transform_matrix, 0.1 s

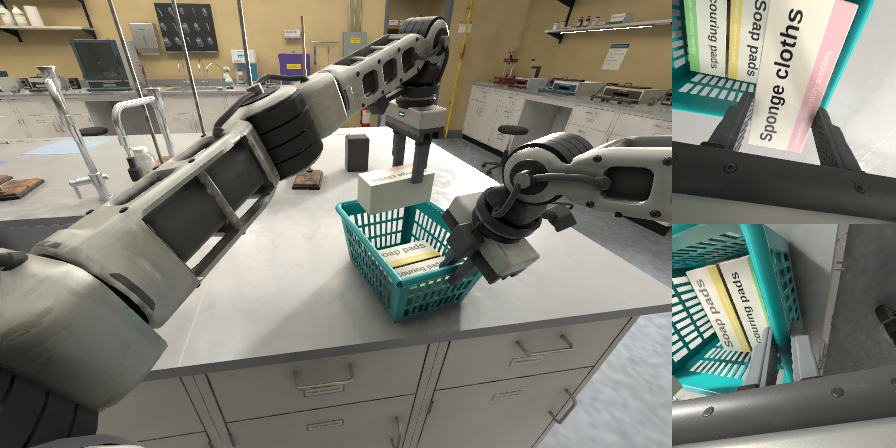R 497 114 1041, 20 32 -93, -49 -79 -38, 14. L 616 258 1140, 7 1 -100, 54 84 5, 57. Camera 112 54 1333, 69 51 -51, 60 -80 0
right matrix: 0.848 -0.491 0.200 0.497 -0.530 -0.785 0.320 0.114 0.000 -0.377 -0.926 1.041; gripper: 0.014
left matrix: -0.841 0.537 0.072 0.616 0.539 0.842 0.010 0.258 -0.055 0.047 -0.997 1.140; gripper: 0.057

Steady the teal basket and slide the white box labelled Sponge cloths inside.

right matrix: 0.849 -0.490 0.200 0.497 -0.529 -0.786 0.320 0.115 0.000 -0.377 -0.926 1.041; gripper: 0.012
left matrix: -0.840 0.538 0.068 0.616 0.540 0.842 0.008 0.259 -0.054 0.043 -0.998 1.136; gripper: 0.055
